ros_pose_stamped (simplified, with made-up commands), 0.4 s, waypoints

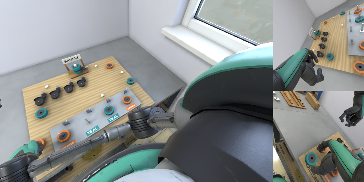R 309 228 57, 0 0 -100, 89 46 0, 61, tips 15 9 125, 24 84 126, 6 85 126, -10 41 63, -21 39 57. L 518 288 154, -1 -1 -100, -64 77 0, 12, tips 17 -28 107, 17 -66 108, 7 -44 74, -10 -40 66, -22 -39 59. Base. Camera 95 -43 554, 45 -37 -81, -58 -82 5
right_pose: {position: {x: 0.3093, y: 0.2280, z: 0.0565}, orientation: {x: 0.520, y: 0.854, z: 0.001, w: 0.001}}
right_gripper: {position: 0.0609}
right_thumb: {thumb_x: 0.0148, thumb_y: 0.0085, thumb_z: 0.1245}
right_index: {index_x: 0.0237, index_y: 0.0844, index_z: 0.1257}
right_middle: {middle_x: 0.0060, middle_y: 0.0846, middle_z: 0.1257}
right_ring: {ring_x: -0.0098, ring_y: 0.0407, ring_z: 0.0630}
right_little: {little_x: -0.0214, little_y: 0.0394, little_z: 0.0570}
left_pose: {position: {x: 0.5184, y: 0.2879, z: 0.1543}, orientation: {x: 0.339, y: -0.941, z: 0.000, w: 0.008}}
left_gripper: {position: 0.0118}
left_thumb: {thumb_x: 0.0173, thumb_y: -0.0280, thumb_z: 0.1069}
left_index: {index_x: 0.0173, index_y: -0.0658, index_z: 0.1081}
left_middle: {middle_x: 0.0066, middle_y: -0.0439, middle_z: 0.0736}
left_ring: {ring_x: -0.0101, ring_y: -0.0400, ring_z: 0.0658}
left_little: {little_x: -0.0217, little_y: -0.0387, little_z: 0.0595}
base: {forward: 0.0000, left: 0.0000, turn_left: 0.000}

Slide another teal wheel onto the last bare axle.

right_pose: {position: {x: 0.3038, y: 0.2360, z: 0.0474}, orientation: {x: 0.529, y: 0.849, z: 0.002, w: -0.001}}
right_gripper: {position: 0.0607}
right_thumb: {thumb_x: 0.0148, thumb_y: 0.0094, thumb_z: 0.1246}
right_index: {index_x: 0.0236, index_y: 0.0846, index_z: 0.1257}
right_middle: {middle_x: 0.0060, middle_y: 0.0848, middle_z: 0.1258}
right_ring: {ring_x: -0.0098, ring_y: 0.0407, ring_z: 0.0653}
right_little: {little_x: -0.0214, little_y: 0.0393, little_z: 0.0583}
left_pose: {position: {x: 0.5185, y: 0.2876, z: 0.1549}, orientation: {x: 0.339, y: -0.941, z: 0.000, w: 0.007}}
left_thumb: {thumb_x: 0.0173, thumb_y: -0.0275, thumb_z: 0.1067}
left_index: {index_x: 0.0179, index_y: -0.0660, index_z: 0.1080}
left_middle: {middle_x: 0.0066, middle_y: -0.0435, middle_z: 0.0734}
left_ring: {ring_x: -0.0102, ring_y: -0.0405, ring_z: 0.0655}
left_little: {little_x: -0.0215, little_y: -0.0387, little_z: 0.0594}
base: {forward: 0.0000, left: 0.0001, turn_left: 0.000}
